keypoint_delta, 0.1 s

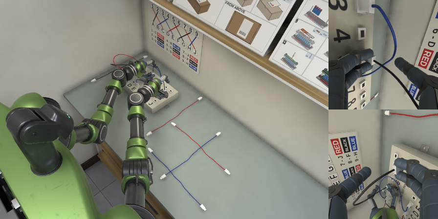R 3 1044 1045, 46 61 65, -36 79 -49, 38, tips 0 -29 146, 12 26 147, -12 26 146. L -64 1123 1254, 61 60 52, 44 -80 40, 35, tips 0 28 146, 12 -24 146, -12 -24 147. Base. Camera 1218, 0 76 65, 100 0 0

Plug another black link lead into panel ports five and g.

R500500501499504497502497501t500500500i500500500m500500500 L500503500503496502499503498t500500500i500497501m500499500 B500500500
